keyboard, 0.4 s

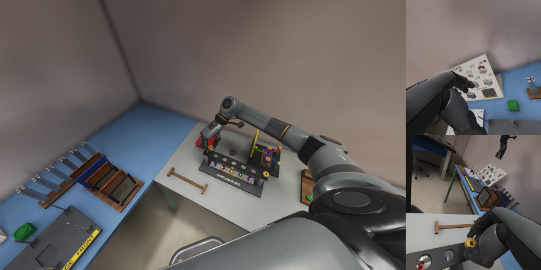R 37 542 410, 2 99 -13, -92 -4 -40, 16, tips 17 27 123, 25 60 125, 6 59 124, -14 43 56. L -663 364 27, 0 100 0, 100 0 7, 96, tips 17 13 122, 29 -106 123, 6 -107 125, -18 -107 121. Base. Head -17 48. Camera 721, 0 74 67, 100 0 0

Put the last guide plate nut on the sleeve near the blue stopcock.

R> a15 f2 w5 e3 x15
